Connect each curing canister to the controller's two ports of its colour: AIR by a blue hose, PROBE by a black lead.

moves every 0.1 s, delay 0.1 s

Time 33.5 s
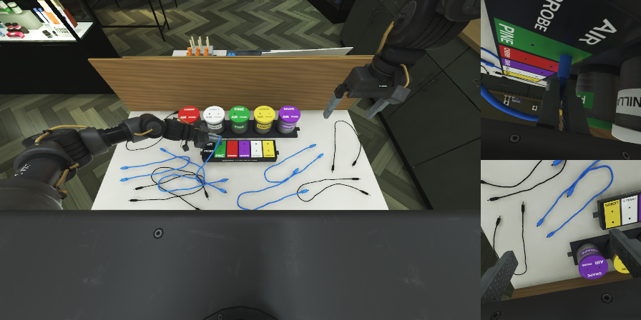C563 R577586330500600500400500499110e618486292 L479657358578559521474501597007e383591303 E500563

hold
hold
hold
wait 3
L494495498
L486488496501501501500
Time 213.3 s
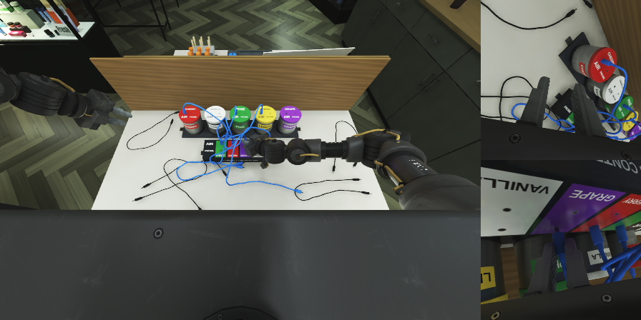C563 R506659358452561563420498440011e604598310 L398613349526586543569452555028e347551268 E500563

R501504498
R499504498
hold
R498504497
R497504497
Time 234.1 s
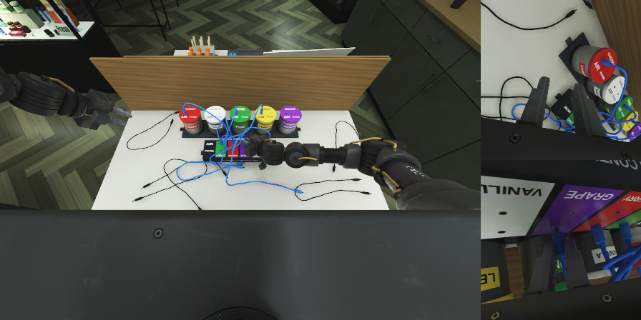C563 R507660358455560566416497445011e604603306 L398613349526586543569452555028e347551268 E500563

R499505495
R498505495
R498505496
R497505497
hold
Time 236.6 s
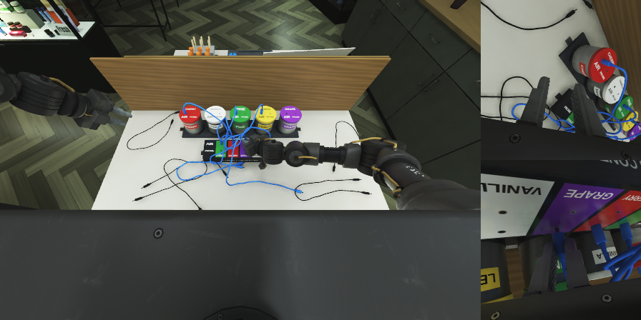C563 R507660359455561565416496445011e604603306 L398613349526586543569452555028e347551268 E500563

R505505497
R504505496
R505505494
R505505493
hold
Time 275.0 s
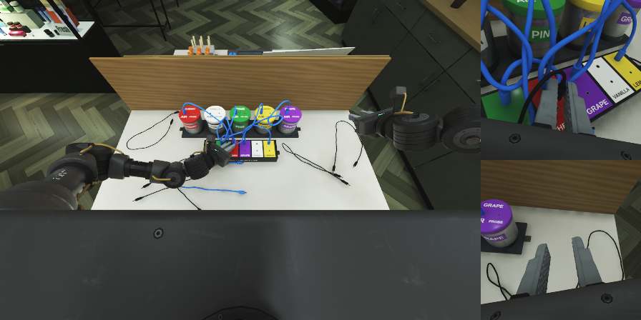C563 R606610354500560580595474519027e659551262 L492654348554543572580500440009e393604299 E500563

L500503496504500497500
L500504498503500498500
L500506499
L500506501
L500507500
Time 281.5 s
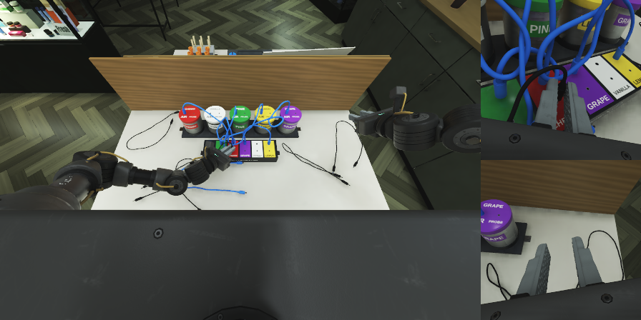C563 R606610354500560580595474519027e659551262 L492655348556536574580499440009e393608296 E500563

L500493500
hold
L499499500
hold
hold
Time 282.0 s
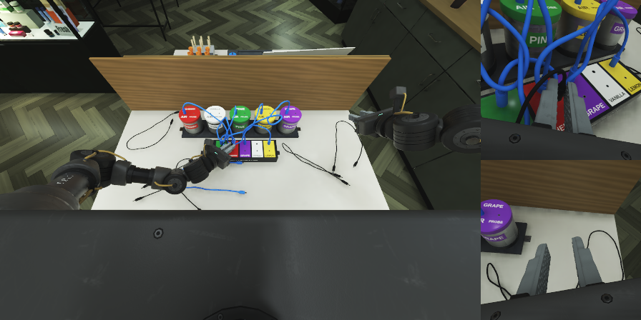C563 R606610354500560580595474519027e659551262 L492653348556536574580499440009e393607297 E500563

hold
hold
hold
hold
L498502507
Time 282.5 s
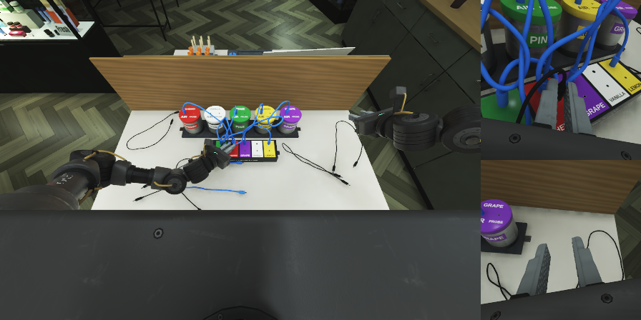C563 R606610354500560580595474519027e659551262 L492653348556536574580499440009e393607297 E500563

L496505512
L496508510
L498510504
hold
L499503499
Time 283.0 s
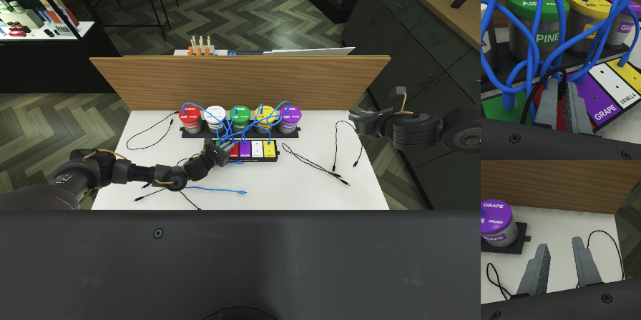C563 R606610354500560580595474519027e659551262 L491657351557536574580499440009e393607297 E500563

L495501496
L491501493e494498497
L489501490e492498495
L489500489e491499494
L488500488
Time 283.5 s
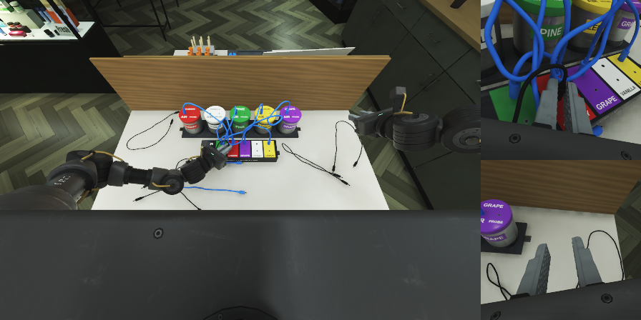C563 R606610354500560580595474519027e659551262 L488657347556536574580499440009e390607295 E500563

L487501488
L487501487
L486501487
L487500487
L487500488
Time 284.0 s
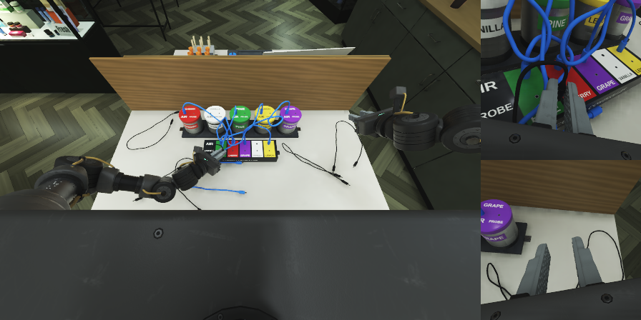C563 R606610354500560580595474519027e659551262 L481657341556536574580499440009e384606290 E500563

L489499489
L490498490
L494492494
L497484497
L499479500
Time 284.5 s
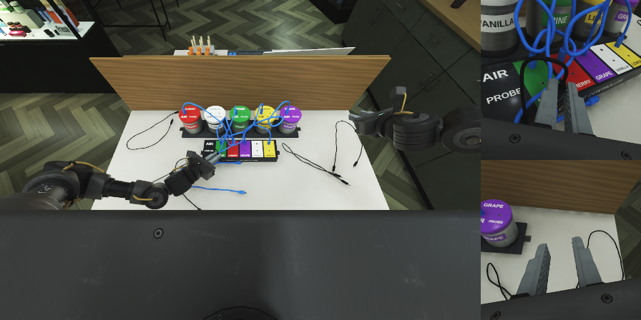C563 R606610354500560580595474519027e659551262 L477654337556536574580499440009e380605287 E500563

L501480501e497491506
L508488506
L515499511
L519504514
L519505515
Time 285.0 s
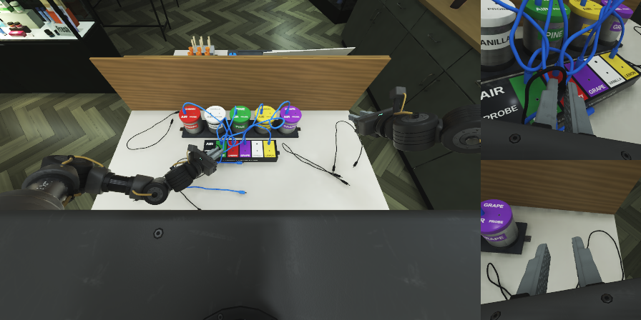C563 R606610354500560580595474519027e659551262 L482649341556536574580499440009e383604291 E500563

L518506514
L518507513
L518508513
L517507513
L512505509
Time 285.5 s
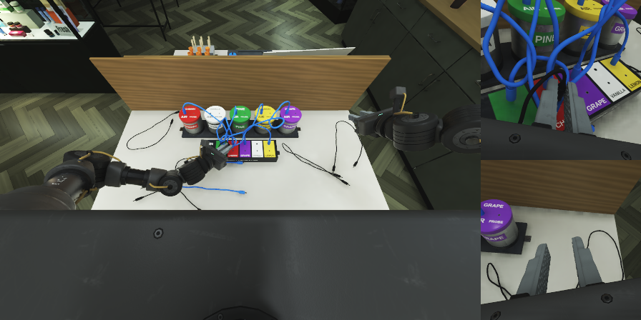C563 R606610354500560580595474519027e659551262 L491653348556536574580499440009e392607296 E500563

hold
hold
hold
hold
hold
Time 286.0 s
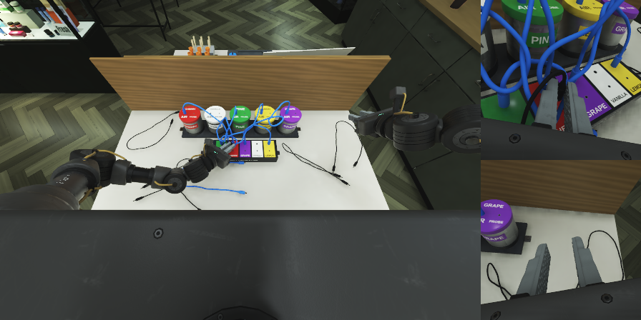C563 R606610354500560580595474519027e659551262 L492654349556536574580499440009e393607297 E500563

L501502499499500502500
L501503498498500503500
L501504498497500503500
L501504498497501503500
L501505499
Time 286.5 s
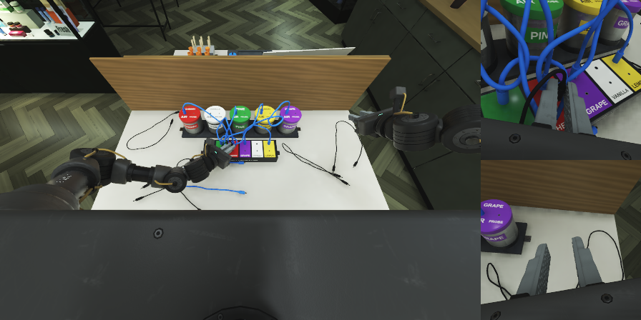C563 R606610354500560580595474519027e659551262 L492655348555541573580500440009e393606298 E500563

L501506499498500501500
L500507499499500500500e503500502
L500507499
L500507500
L501507500
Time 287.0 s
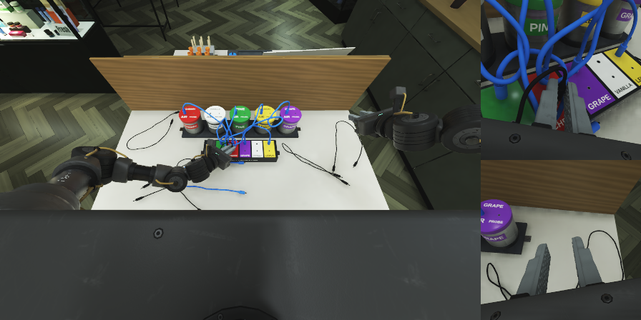C563 R606610354500560580595474519027e659551262 L493658348555542572580500439009e394606299 E500563

hold
hold
L500504501
hold
hold
L500505501
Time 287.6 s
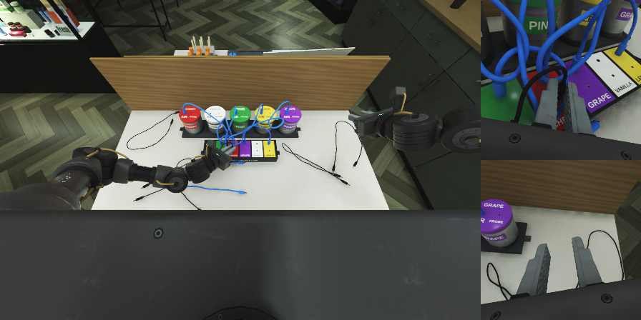C563 R606610354500560580595474519027e659551263 L493658348555541572580500439009e394607299 E500563

L500506500
L500508500
L500510500
L500510500
hold
hold
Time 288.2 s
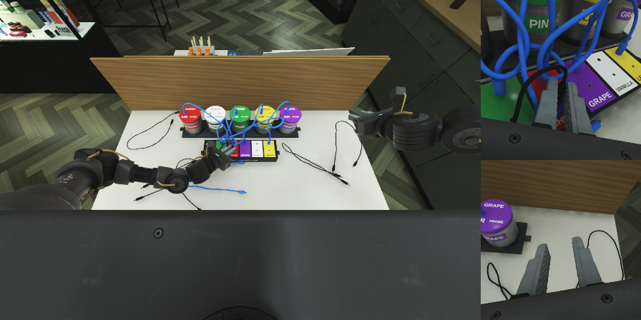C563 R606610354500560580595474519027e659551263 L493659348555541573580500440009e395607298 E500563

hold
L500508501498500502500
L500511501
L500513500497500503500
L500501501499500501500
hold
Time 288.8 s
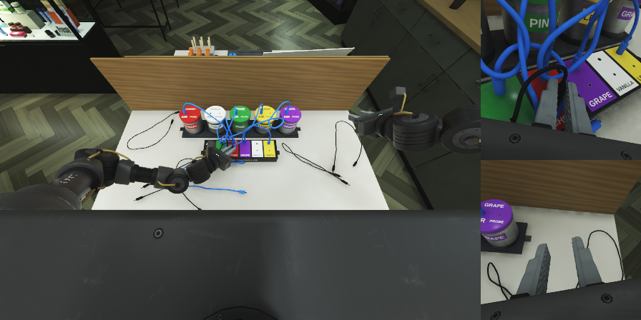C563 R606610354500560580595474519027e659551263 L493660348555541573580500440009e395608298 E500563

hold
hold
L500501501500500501500
hold
L499501500499500501500
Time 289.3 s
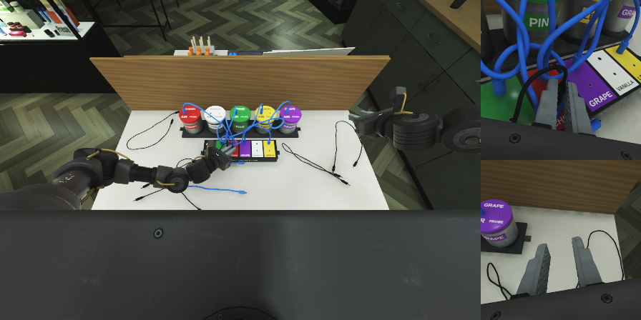C563 R606610354500560580595474519027e659551262 L493660348555542572580500440009e395607298 E500563

L499500500499500501500
L499499500
hold
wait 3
L499501500
L499503500499500501500
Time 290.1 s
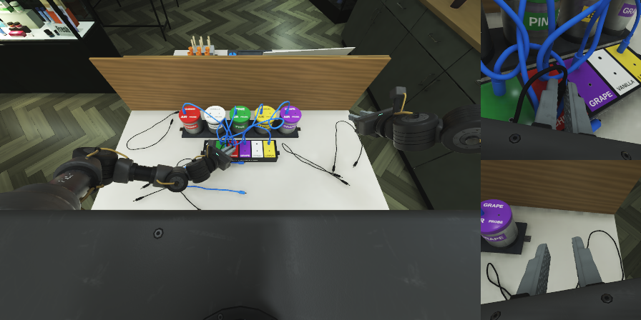C563 R606610354500560580595474519027e659551262 L493660348555543572580500440009e394606298 E500563

L499505500
L499506500
L499508500
L499510500
L499512500
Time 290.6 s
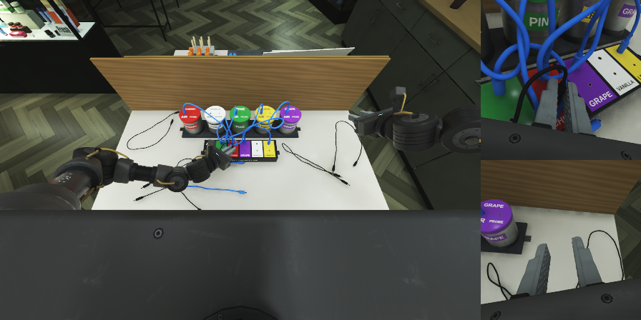C563 R606610354500560580595474519027e659551263 L493660348555543572580500440009e394607299 E500563

L499513500498500503500
L499515500497500503500
L499517500
L499518500
L499520500
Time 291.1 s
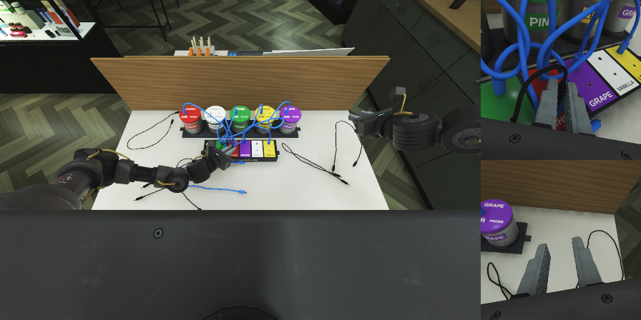C563 R606610354500560580595474519027e659551263 L493660349555541573580499440009e395608299 E500563

L499521500496500504500
L499522500
L499523500495501505500
L500501503500500500500
hold
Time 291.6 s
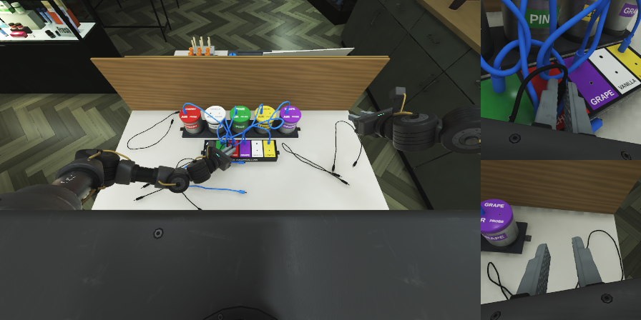C563 R606610354500560580595474519027e659551263 L492661349555542573580500440009e395608298 E500563

hold
hold
hold
hold
L500498503
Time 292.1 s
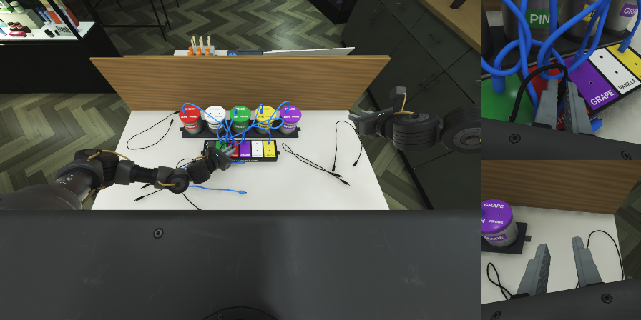C563 R606610354500560580595474519027e659551262 L493661348555542572580499440009e395608298 E500563

L500496503
hold
hold
hold
L500500500500500500500
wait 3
L500500500500500500515
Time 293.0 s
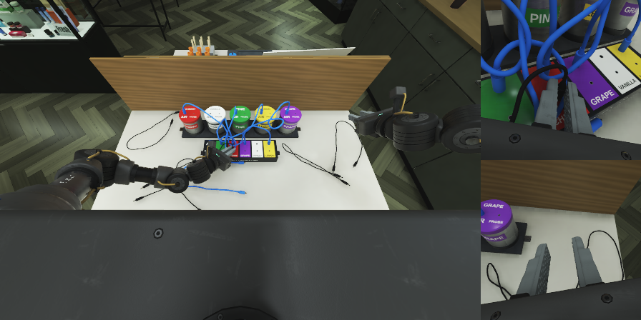C563 R606610354500560580595474519027e659551262 L493661348554543572580499440009e395608297 E500563

hold
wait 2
L500502498
hold
hold
L496495494501500500500
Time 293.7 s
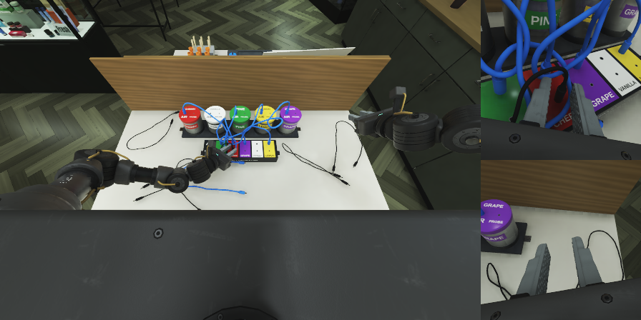C563 R606610354500560580595474519027e659551262 L493660348554542572580499440024e395608297 E500563

L491488489500500499500
L485485480493500497500
L480485475486500494500
L481488475481498491500
L483492478477497490500
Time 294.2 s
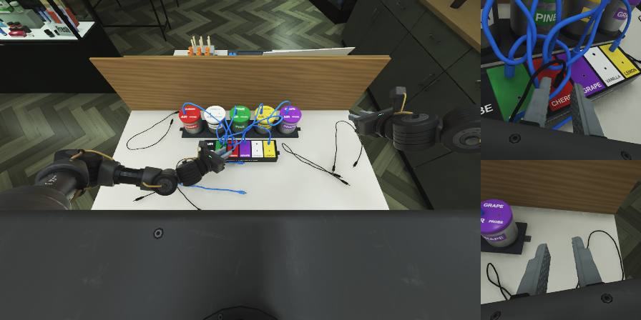C563 R606610354500560580595474519027e659551262 L485654339557549566581484443024e383601295 E500563

L487496480476496490500e478468507
L487499482476496491500
L488501481475495492500
L487501481475494493500
L487501480474493494500
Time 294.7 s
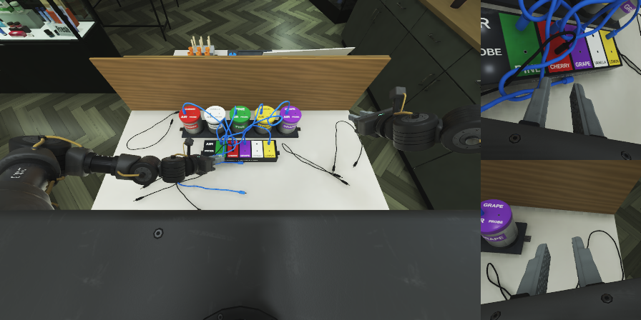C563 R606610354500560580595474519027e659551262 L479653329561563548579451464024e374587297 E500563

L487502479473493495500
L486503478473491497500
L485503476472490498500e496476509
L484504473471488499500e498476510
L483505471470487501500e500478510
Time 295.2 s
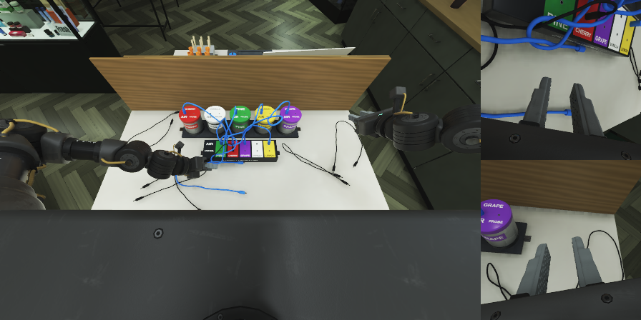C563 R606610354500560580595474519027e659551262 L472654317560577524578438505024e371575300 E500563

L483506469470485504500e503483510
L483506468471484507500
L482507465472483509500
L482508463473482511500
L482510461475481513500
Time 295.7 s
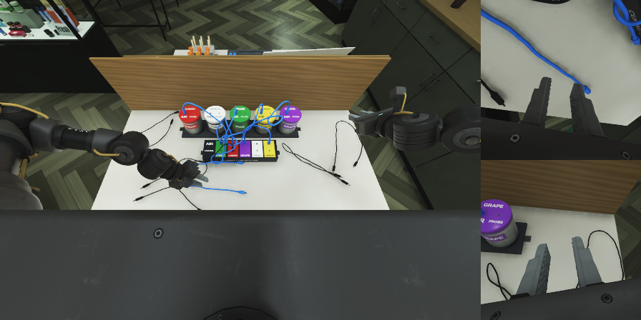C563 R606610354500560580595474519027e659551262 L463657300547588498575461554024e373569305 E500563

L484511461477481514500
L487513463481482515500
L490516467485484514500e523508516
L495516475490489509500e518509511
L499514486495494505500e512511505
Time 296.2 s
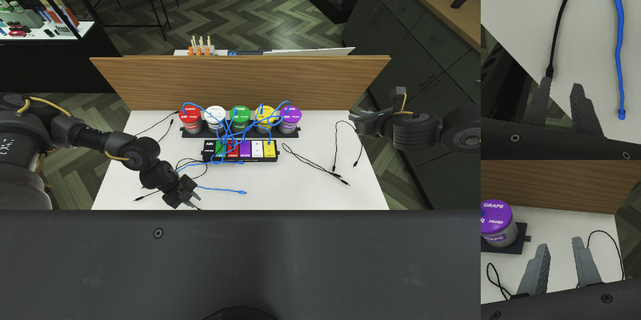C563 R606610354500560580595474519027e659551262 L457665282530594481559497580024e382572311 E500563

L501508494
hold
hold
hold
L502505499
L503510498
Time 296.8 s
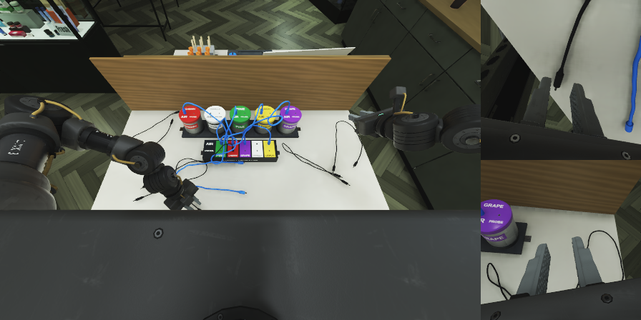C563 R606610354500560580595474519027e659551262 L457667281528594481558499581024e384574312 E500563

L503514497499500499500
L504515496
L503513497500500500500
L503510497
L502506499
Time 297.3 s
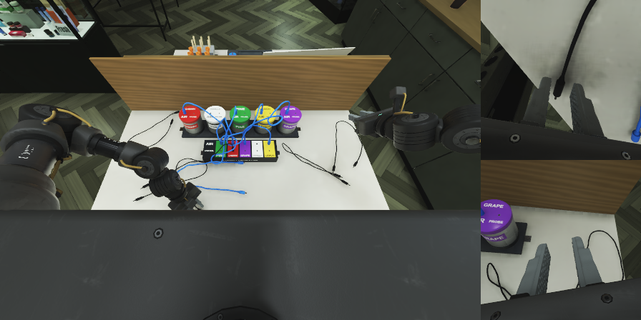C563 R606610354500560580595474519027e659551262 L459673280529594480558499581024e385580311 E500563

L501504499
hold
hold
hold
L500500500500500500476
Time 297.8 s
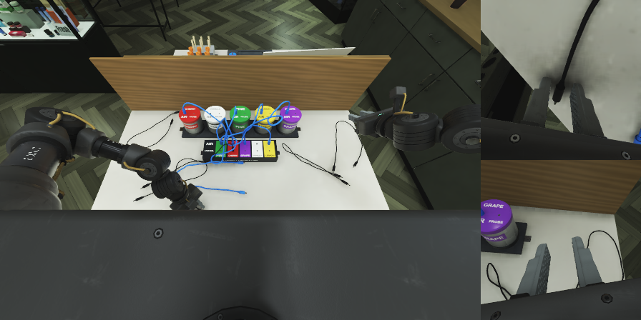C563 R606610354500560580595474519027e659551262 L459675279529594480558499581024e386581310 E500563

hold
hold
hold
hold
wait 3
L500491501
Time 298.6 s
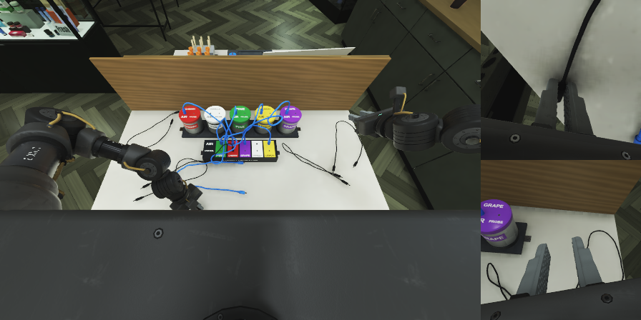C563 R606610354500560580595474519027e659551262 L459675279529594480558499581009e386581310 E500563

L499481504
L497470514501502499500
L493464524503505498500e490462507
L490462534508510494500e480459497
L488464541514514491500
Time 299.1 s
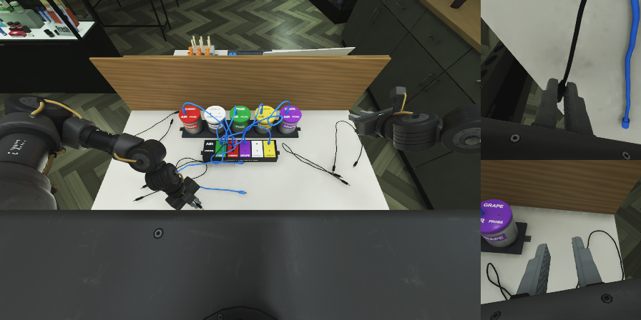C563 R606610354500560580595474519027e659551262 L457662286530594482562495579009e381567312 E500563

L487469545519516489500
L487474546522516488500
L488477547525516489500
L489479547527515491500
L489480548529513493500e474494468
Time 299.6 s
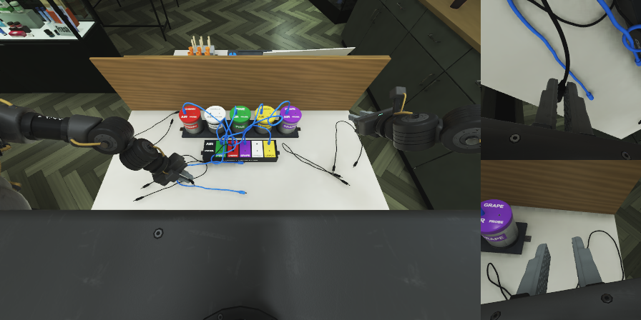C563 R606610354500560580595474519027e659551262 L451648309545589505576459550009e363558296 E500563

L489480549531511495500
L490481549532509498500
L490483550533508501500
L491484551533506505500
L493485551533504508500
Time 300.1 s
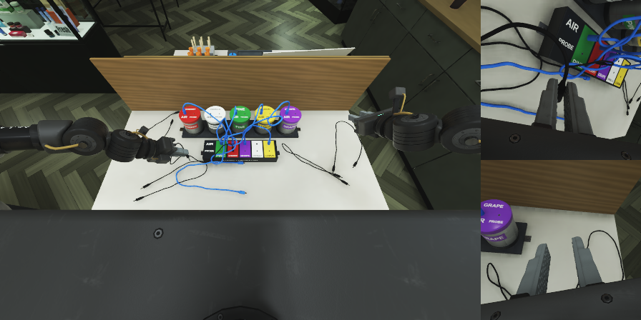C563 R606610354500560580595474519027e659551262 L446638334552575541580440507009e355560285 E500563

L495487551532502511500e504516502
L496488551531500513500e509520508
L497490551530498515500e513523513
L498493550528497516500e518527517
L500495551526496518500
